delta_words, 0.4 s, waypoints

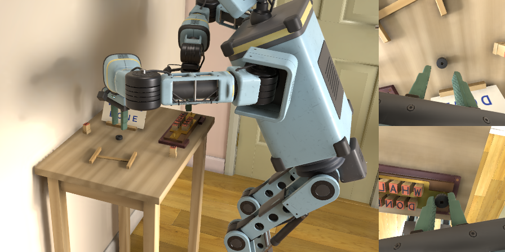R 36 805 1693, 0 100 1, -5 -1 100, 23. L -199 802 1526, -1 100 0, -69 -1 72, 39. Base. Camera 863, 2 46 89, 100 -5 0

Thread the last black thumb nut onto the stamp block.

R right 3 down 2 tipaway 0 close 4 L right 0 tipaway 0 B500500500
